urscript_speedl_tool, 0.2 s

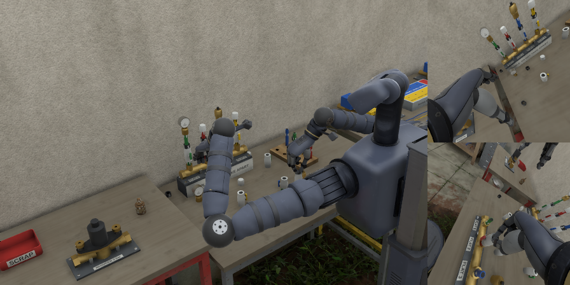R 241 1015 1492, -1 100 0, -95 -1 -31, 0, tips 17 39 122, 16 56 124, 6 44 74, -10 40 66, -22 39 60. L -67 887 1359, 0 100 0, 53 0 -85, 96, tips 15 12 123, 21 -106 124, 4 -106 125, -13 -107 122, -28 -104 102. Base. Camera 1173, -4 50 86, 100 8 0

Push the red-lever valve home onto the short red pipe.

speedl(in_tool([-0.003, 0.000, 0.024, 0.00, 0.00, 0.00]), a=5) # right
rq_move(231) # right
set_thumb([-0.003, -0.009, 0.005]) # right
set_index([-0.001, 0.009, 0.004]) # right
set_middle([0.000, 0.000, 0.000]) # right
set_ring([0.000, 0.000, 0.000]) # right
set_little([0.000, 0.000, 0.000]) # right
speedl(in_tool([0.000, 0.000, 0.000, 0.00, 0.00, 0.00]), a=5) # left
rq_move(0) # left
set_thumb([0.000, 0.000, 0.000]) # left
set_index([0.000, 0.000, 0.000]) # left
set_middle([0.000, 0.000, 0.000]) # left
set_ring([0.000, 0.000, 0.000]) # left
set_little([0.000, 0.000, 0.000]) # left
set_base([0.000, 0.000, 0.00])
